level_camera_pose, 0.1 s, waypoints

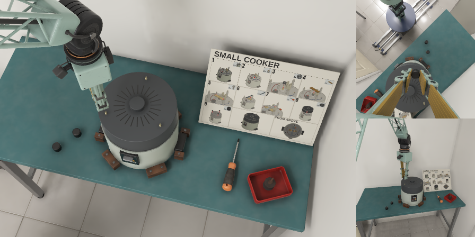R -224 1059 578, -2 100 -1, -40 0 92, 28. Base. Camera 2141, 0 90 44, 100 0 0
R444765394498600499460500592028 B500500500

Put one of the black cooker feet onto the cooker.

R445777395500600500444500583000
